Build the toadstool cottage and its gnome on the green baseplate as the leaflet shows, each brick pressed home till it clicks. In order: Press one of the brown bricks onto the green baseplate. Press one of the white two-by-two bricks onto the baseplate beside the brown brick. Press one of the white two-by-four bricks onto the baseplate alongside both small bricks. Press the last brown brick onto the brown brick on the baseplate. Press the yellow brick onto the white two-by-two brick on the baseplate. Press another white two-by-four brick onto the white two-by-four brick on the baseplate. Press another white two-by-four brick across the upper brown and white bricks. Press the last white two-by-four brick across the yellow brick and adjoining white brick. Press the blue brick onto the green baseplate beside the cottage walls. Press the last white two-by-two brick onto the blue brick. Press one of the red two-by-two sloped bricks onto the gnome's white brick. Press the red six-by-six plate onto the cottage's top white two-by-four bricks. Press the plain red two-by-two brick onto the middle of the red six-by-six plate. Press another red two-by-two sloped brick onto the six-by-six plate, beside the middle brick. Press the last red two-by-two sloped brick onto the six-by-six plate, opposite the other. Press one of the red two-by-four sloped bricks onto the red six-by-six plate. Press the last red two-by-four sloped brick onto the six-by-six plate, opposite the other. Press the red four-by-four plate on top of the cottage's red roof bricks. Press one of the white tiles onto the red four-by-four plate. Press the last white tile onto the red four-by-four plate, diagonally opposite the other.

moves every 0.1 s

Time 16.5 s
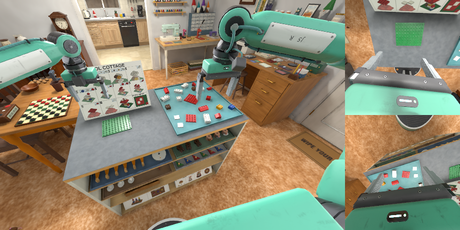C543 R537566349500600499402500479110e624523318 L410581370500600500598500521110e364539289

R500499499 L500499499
B501498504
B503491514
B505482527
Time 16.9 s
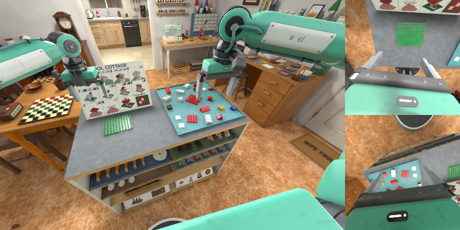C543 R538566349501600499402500479110e624523316 L410581370500600500598500521110e364539291

B508474540
B511467551
B513460561
B515455569
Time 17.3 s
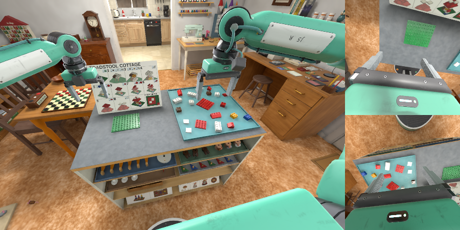C543 R537566350500600499402500479110e624523314 L410581370500600500598500521110e363539292

B516453574
B517451577
B517452576
B517454572
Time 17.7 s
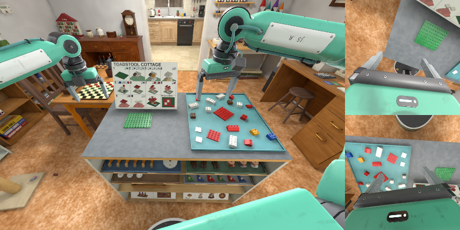C543 R537566350500600499402500479110e623523313 L410581370500600500598500521110e363539292

B515457567
B512463558
B510469549
B508476537
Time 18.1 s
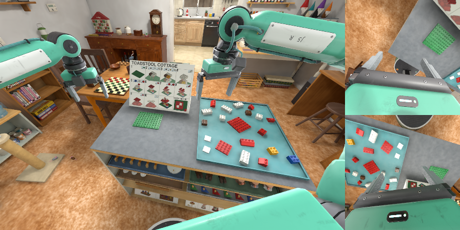C543 R537566349500600499402500479110e623523315 L409581370500600500598500521110e363539290

B504485523
hold
hold
hold
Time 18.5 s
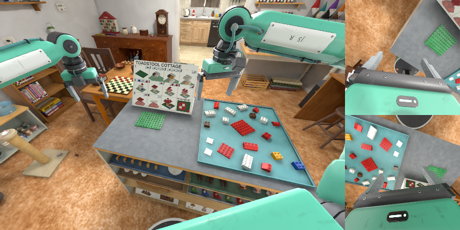C543 R537566349500600499402500479110e624523318 L410581370500600500598500521110e363539289

hold
hold
hold
hold
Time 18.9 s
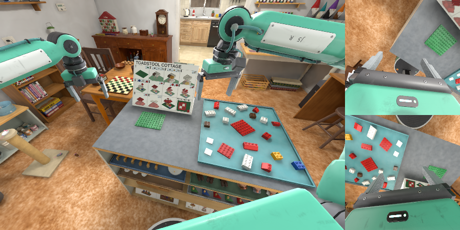C543 R537566349500600499402500479110e623523318 L410581370500600500598500521110e363539289

hold
hold
hold
R501503501500504500460 L498499492500499500500
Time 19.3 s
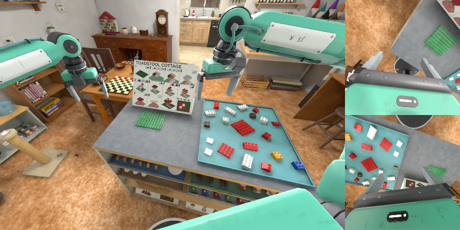C543 R537566349500600499402500479110e624523318 L410581370500600500598500521110e364539289

R502509504500509500460 L495498483500498500500
R503518508500518500460 L490496469500496500500
R504525512500526500465 L486494457500494500500
R506534516501532500500e502510503 L483494447500492500500
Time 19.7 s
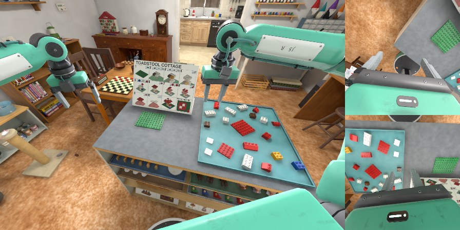C543 R539575354500600499400500510046e624526318 L405580356500600500596500528110e356540280

R508540519501536500500e502511503 L481493441500492500500
R509544521500538500500e500513505 L480493439500491500500
R509544522500539501500e498515507 L481493438499491500500
R509544522501538500500e497515508 L481494439499491500500
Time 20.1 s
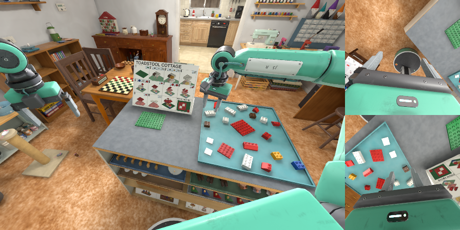C543 R543595363500600499422501562046e625532320 L396577330500600501591500540110e344541258

R509543522501538500500e496513508 L481493441499491500500
R508541521501538500500 L483494446499491499500
R507538519501538501500 L485494452499491500500
R506533516501538501500 L488496461499492500500
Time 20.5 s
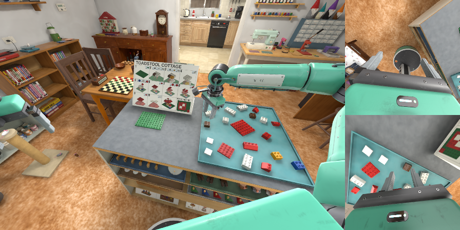C543 R546612372500600499467501594046e624537324 L389575309500600501585500552110e338545237

R506529514501538500500 L491496470499493500500
R505522512501534500500e493505507 L494497480499495500500
R504517509500529501500e495503505 L497498487499497500500
R502510505500521501500 L499499493
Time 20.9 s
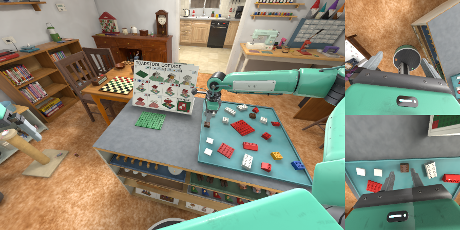C543 R548622377500600499515501599046e622541326 L387575302500600500582500558110e337547227

R502507502501513500500 L500499497
R501502500501506500500
hold
hold
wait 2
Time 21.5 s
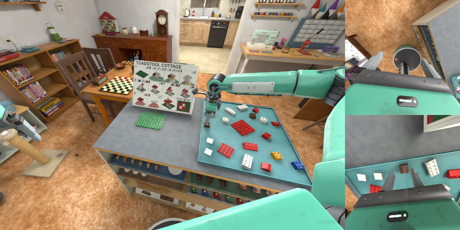C543 R548623378500600500523500597046e622541326 L386575301500600500582500558110e337548227

hold
R501499499 L501498498
hold
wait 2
R504502499
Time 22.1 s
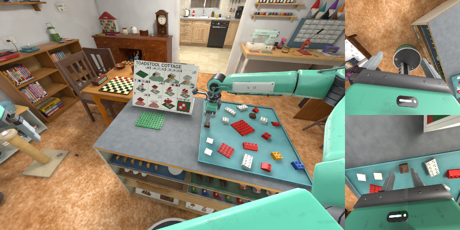C543 R549623378500600500523500597046e622541326 L387574301500600500582500558110e337547227

R507506499
R507514499
R505521500500499500500
R503523500
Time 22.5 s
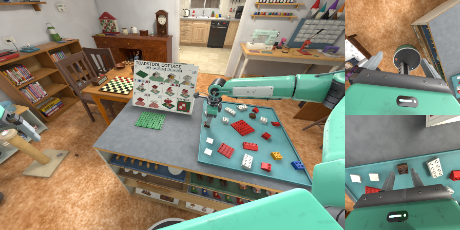C543 R551630378500600500522500598046e623544326 L387574301500600500582500558110e337547227

R501520500
R500513499
R501507499
R501503499
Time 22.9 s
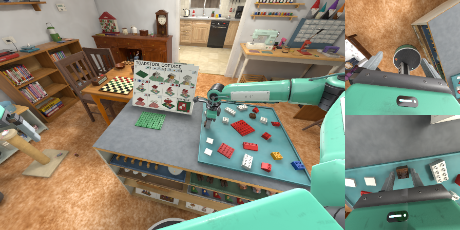C543 R551636378500600500522500598046e622547327 L387574301500600500582500558110e337547227

hold
hold
hold
R500499499500500500460
R500499499500500500460
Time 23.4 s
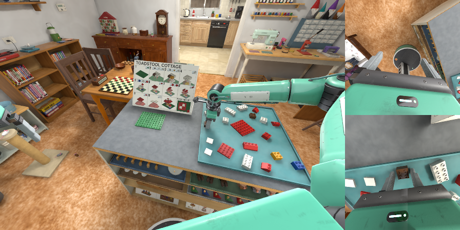C543 R551636378500600500522500598034e622547327 L387574301500600500582500558110e337547227

R500499499500500500466
hold
R501495499
R501488499
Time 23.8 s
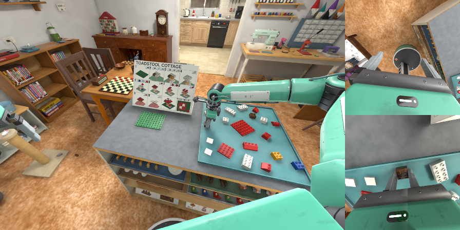C543 R551635377500600500522500598031e622547327 L387574301500600500582500558110e337547227

R499480499e499490499
R497475499
R488475500
R473478502
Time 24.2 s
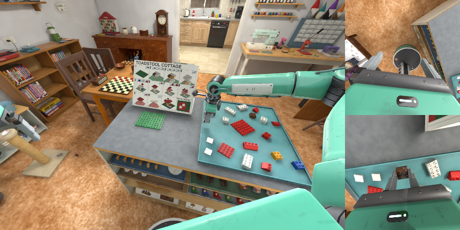C543 R547624378500600500522500598031e621542326 L387574301500600500582500558110e337547227

R457484504
R444489506e455491528
R437493506e446492530
R436496506
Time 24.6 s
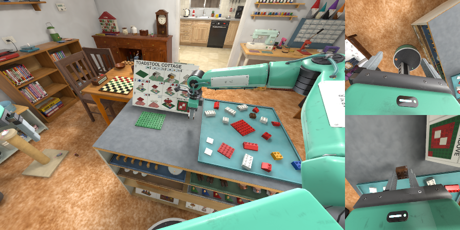C543 R523620381501600500522500598031e604538337 L387574301500600500582500558110e337547227

R435498505
R436499505
R437499505
R436500506
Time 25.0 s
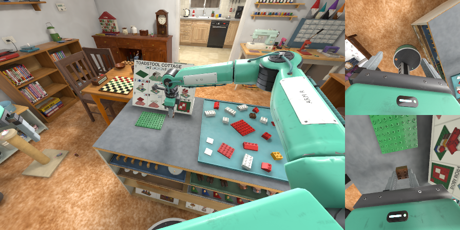C543 R495621384501600500522500598031e580540346 L387574301500600500582500558110e337547227

R436501506e437505509
R437502506
R441506506
R448511505
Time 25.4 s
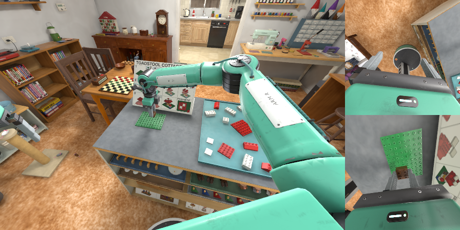C543 R469623387501600500522500598031e554543349 L387574301500600500582500558110e338547227

R459515504
R472518503
R485518502
R494514501
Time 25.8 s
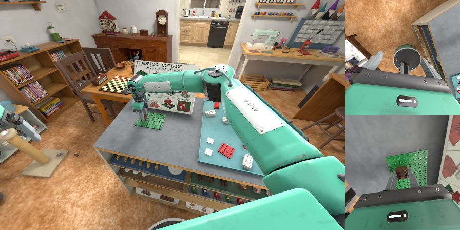C543 R458630388500600500522500598031e539550347 L387574301500600500582500558110e338547227

R499508501
hold
R502500499
hold
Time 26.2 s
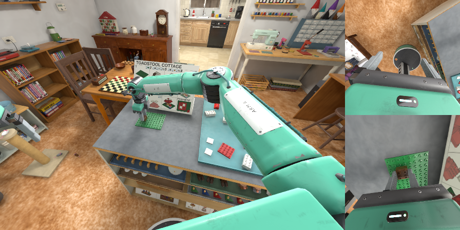C543 R457632388500600500522500598031e537552347 L387574301500600500582500558110e338547227

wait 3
R502499500
hold
R502499499
hold
hold
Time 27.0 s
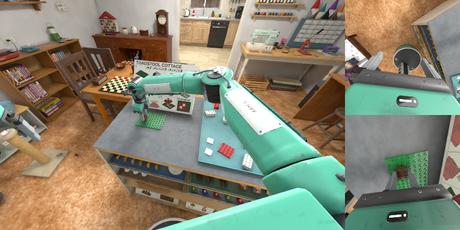C543 R458632389500600500522500598031e538552347 L387574301500600500582500558110e338547227

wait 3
R503502499499501500500
R505504499
R505504499
R504502499
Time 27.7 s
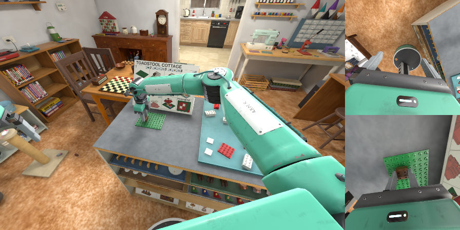C543 R459634389500600499523501597031e539553348 L387574301500600500582500558110e338547227

R502502498
R501502498
hold
R500501497
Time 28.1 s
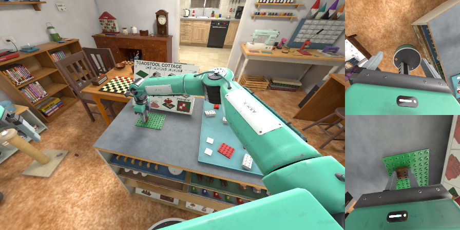C543 R459634389500600500523500597031e539553348 L387574301500600500582500558110e337547227

R499501499
R500501501
R502502501
R505501501
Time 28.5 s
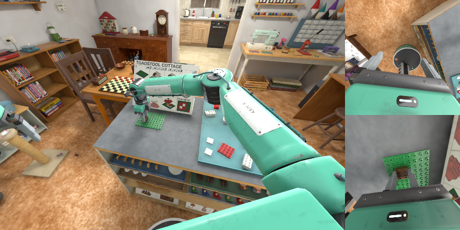C543 R459635389500600499522501597031e538554348 L387574301500600500582500558110e338547227

R505501498
R503501496
R501506497
R500510499500500501500
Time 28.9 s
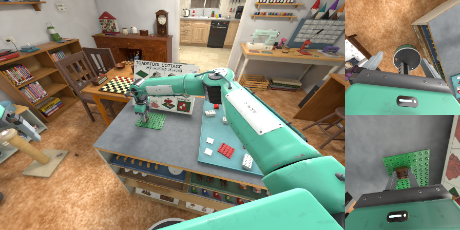C543 R459635388500600500523500597031e539553348 L387574301500600500582500558110e337547227

R499510500499500500500
R500509500499500499500
hold
hold
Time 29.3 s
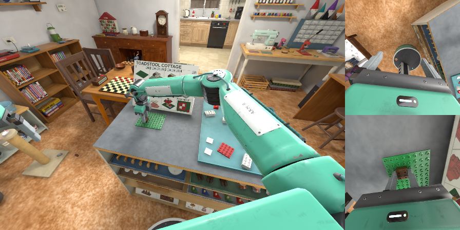C543 R459636389500600499522501597031e538554348 L387574302500600500582500558110e337547228

hold
R501504499
R501500499
R501499499
R501499499500500500512
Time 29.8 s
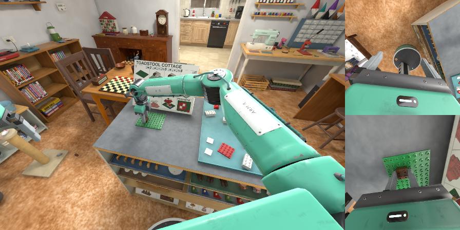C543 R459635389501600499523501597031e539554348 L387574301500600500582500558110e338547227

hold
hold
hold
R501497499
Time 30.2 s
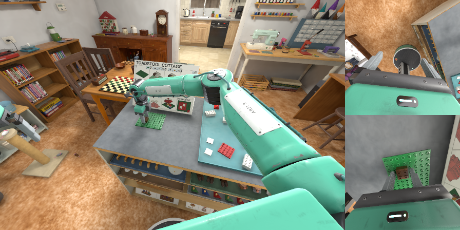C543 R459635388501600499523501597043e539554348 L387574301500600500582500558110e338547227

R502492499
R502485499
R505479499
R511476499
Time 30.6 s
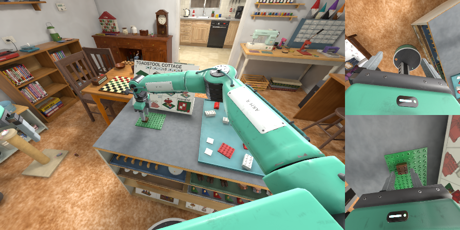C543 R460629388501600499522500597043e540551348 L387574301500600500582500558110e338547227

R525478499
R540482499500501500500
R554489499e546485503
R561494499499501500500
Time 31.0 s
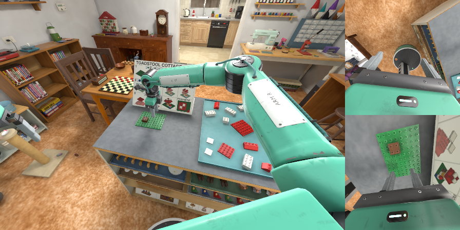C543 R478623388501600500523500597043e556544349 L387574301500600500582500558110e337547227

R563497499499502500500
R563500499500502500503
R563501499
R563502498500501500500
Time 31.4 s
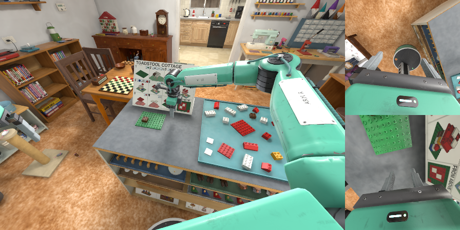C543 R505623388500600500525500597046e581541346 L387574301500600500582500558110e337547227

R563502498500502500500e549500486
R563502499e547498483
R563501499500502499500
R562502498
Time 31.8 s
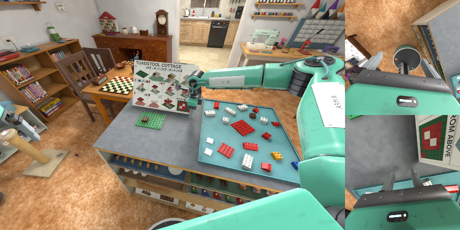C543 R531624387501600500528500596046e602541338 L387574301500600500582500558110e337547227

R562502498500502500500
R563502499500502500500
R562501499500502500500e537504474
R560501499e533503474
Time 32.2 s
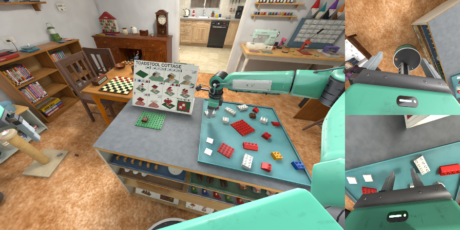C543 R557625386500600500531500595046e621543327 L387574301500600500582500558110e337547227

R555501499500502500500
R548501499
R538501498500502499500
R530501499
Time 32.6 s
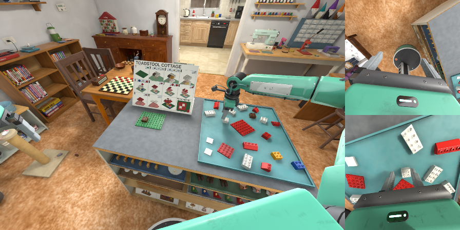C543 R576625386500600500533500594046e632545317 L387574301500600500582500558110e337547227

R520500499500501500500
R512500499
R505499499
hold
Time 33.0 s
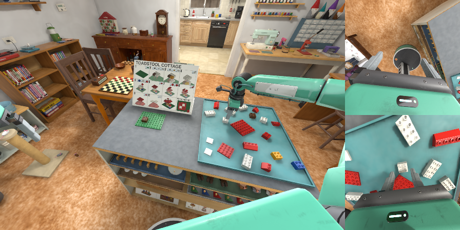C543 R581626386500600500534500594046e635546314 L387574301500600500582500558110e337547227

hold
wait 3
R499499499
hold
hold
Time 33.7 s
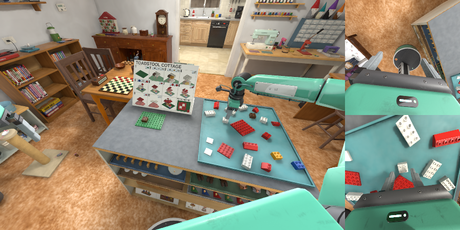C543 R580626386500600500534500594046e635546314 L387574301500600500582500558110e337547227

hold
R500505499
R500512499
R500518500
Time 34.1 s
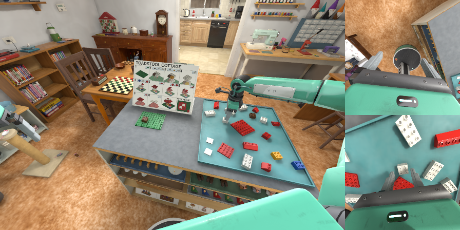C543 R580629386500600500534500594046e634547315 L387574301500600500582500558110e337547227

R500521500e494502507
R500517499e495502506
R500509499
R501504498
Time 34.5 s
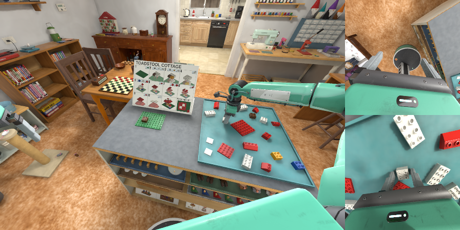C543 R580636386500600500534500594046e633548316 L387574301500600500582500558110e337547227

hold
hold
hold
R500499499500500500460
R500499499500500500460
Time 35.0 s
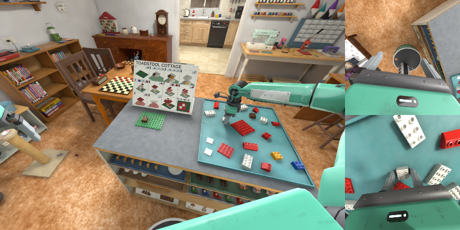C543 R581636386500600500534500594034e633549316 L387574301500600500582500558110e337547227

R500499499500500500460
R500499499500500500490
R500495499500500500490
R500488499500500500490
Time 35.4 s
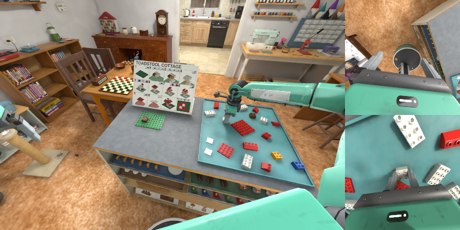C543 R581635386500600500534500594031e633548316 L387574301500600500582500558110e337547227

R499480499
R497474499
R487474499
R473478499
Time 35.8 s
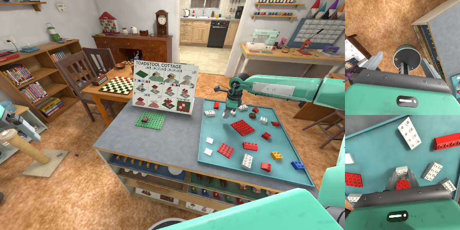C543 R577625386500600500534500594031e633546315 L387574301500600500582500558110e337547227

R456483499500499499500e477489522
R443489499e469488528
R437494499500498500500e463490531
R434496499e458492532
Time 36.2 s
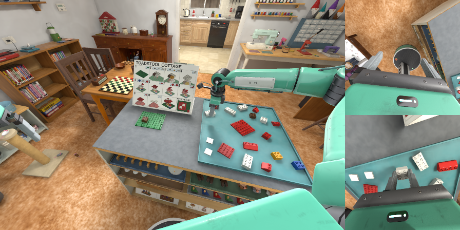C543 R552621386501600500532500595031e622541326 L387574301500600500582500558110e337547227

R435498498500498501500
R435499498500497501500
R435500498500497500500
R436499499500498500500
